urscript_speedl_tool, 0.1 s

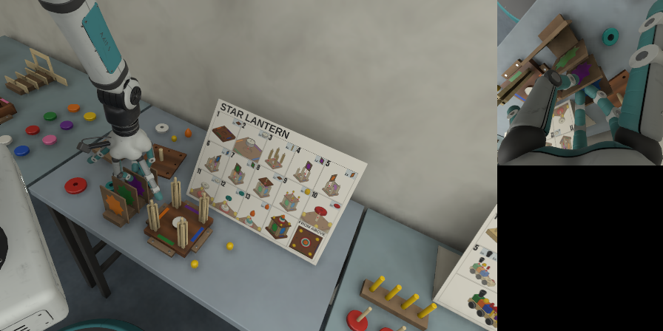R -223 647 584, 0 100 0, 47 0 88, 16, tips 0 -16 146, 111 -36 131, 9 13 146, -10 13 147, -113 -37 129. Base. Camera 755, 9 70 71, 99 -13 0

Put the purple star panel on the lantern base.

speedl(in_tool([0.000, 0.000, 0.007, 0.00, 0.00, 0.00]), a=5)
rq_move(229)
set_thumb([0.000, 0.000, 0.000])
set_index([0.000, 0.000, 0.000])
set_middle([0.000, 0.000, 0.000])
set_ring([0.000, 0.000, 0.000])
set_little([0.000, 0.000, 0.000])
set_base([0.000, 0.000, 0.00])
